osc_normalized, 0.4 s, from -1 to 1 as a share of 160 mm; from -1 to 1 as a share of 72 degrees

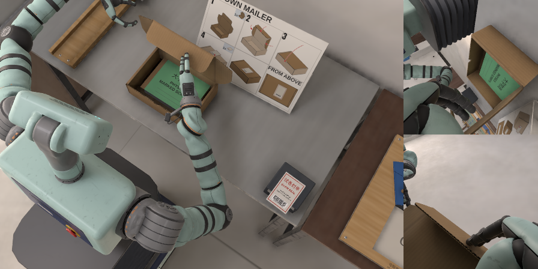R 525 12 205, 67 52 -53, 41 33 85, 80, tips 13 -10 103, 18 76 108, 4 88 106. L 593 273 218, 61 -67 -42, 78 58 23, 51, tips 13 -7 105, 18 -71 105, 3 -71 105. Base. Camera 51 -390 1318, 27 20 -94, 57 -82 -1

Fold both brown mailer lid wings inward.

[0.002, 0.001, -0.020, 0.000, 0.000, 0.000, -1.00, 0.000, 0.000, 0.000, -0.002, 0.063, -0.008, 0.000, 0.000, 0.000, -0.001, 0.000, 0.000, 0.000, 0.000, 0.000, -0.27, 0.000, 0.000, 0.000, 0.000, 0.000, 0.000, 0.000, 0.000, 0.000, 0.000, 0.000, 0.000]
